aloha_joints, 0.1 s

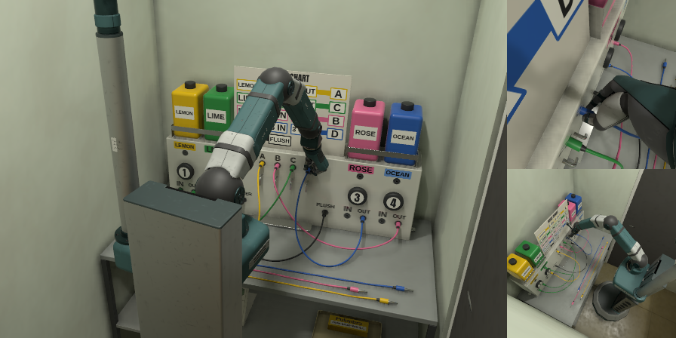R joints 1 52 82 24 95, 733 14 252, 36 59 -72, 14 -80 -59, 0, tips 13 37 123, 15 60 126, 7 45 63. Torso joints 820. Base. Camera -816 -519 1072, 80 39 -45, 45 -89 1
[0.026, 0.909, 1.431, 0.425, 1.659, 0.00, 0.013, 0.037, 0.123, 0.015, 0.060, 0.126, 0.007, 0.045, 0.063, 0.820, 0.000, 0.000, 0.000]

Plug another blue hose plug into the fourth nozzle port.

[0.021, 0.924, 1.404, 0.425, 1.662, 0.00, 0.018, 0.064, 0.111, 0.021, 0.030, 0.111, 0.007, 0.045, 0.063, 0.820, 0.000, 0.000, 0.000]
